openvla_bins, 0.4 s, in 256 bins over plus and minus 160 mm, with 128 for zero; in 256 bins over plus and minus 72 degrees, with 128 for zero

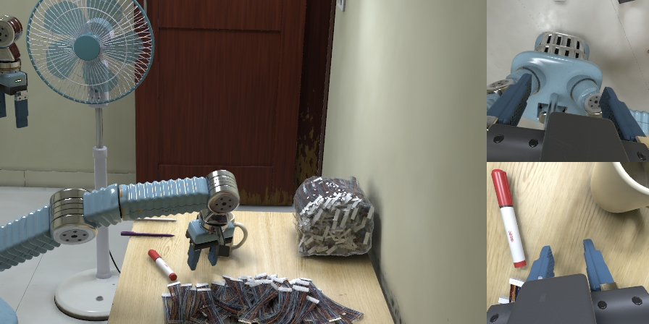R -95 229 1734, -22 74 63, 87 -14 46, 42. L -595 -114 1913, -4 93 36, 72 28 -63, 94. Camera 1571, 4 -93 -36

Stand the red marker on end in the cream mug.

128 128 128 128 128 128 6 128 128 128 128 128 128 255
